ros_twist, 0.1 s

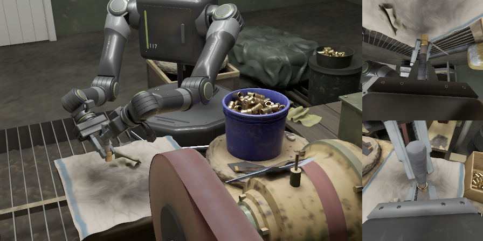R 677 40 375, 26 72 -64, 94 -35 0, 24. L 679 48 440, -7 -75 -66, 100 -9 0, 19. Camera 1814 874 1175, -80 -40 -45, -43 90 -3

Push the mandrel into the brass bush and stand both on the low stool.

right_twist: {linear: {x: 0.000, y: 0.000, z: 0.000}, angular: {x: 0.00, y: 0.00, z: 0.00}}
right_gripper: {position: 0.000}
left_twist: {linear: {x: -0.005, y: -0.008, z: -0.001}, angular: {x: 0.00, y: 0.00, z: 0.00}}
left_gripper: {position: 0.046}
